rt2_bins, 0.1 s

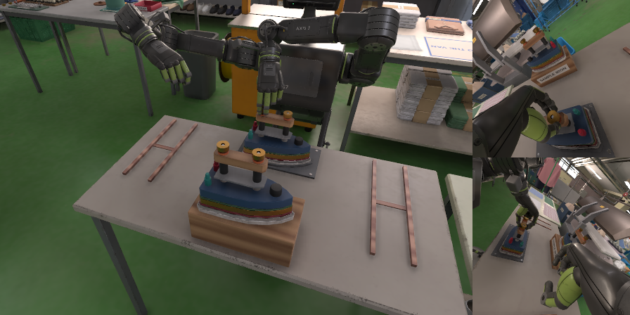R 438 -302 253, -3 20 -98, 33 93 18, 20, tips 16 22 106, 17 71 107, 6 44 74, -10 41 66, -22 39 59. L 359 -61 180, 1 1 -100, -96 -29 -1, 19, tips 16 -29 124, 24 -63 125, 6 -63 125, -10 -40 60, -21 -40 55. Base. Camera 1165 142 667, -72 -26 -64, -34 94 0

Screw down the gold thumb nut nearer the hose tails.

0 128 128 128 128 128 128 201 128 128 128 128 128 128 128 128 128 128 128 128 128 128 128 128 128 128 129 129 88 243 128 128 128 128 128 128 128 128 128 128 128 127 128 128 128 128 128 128
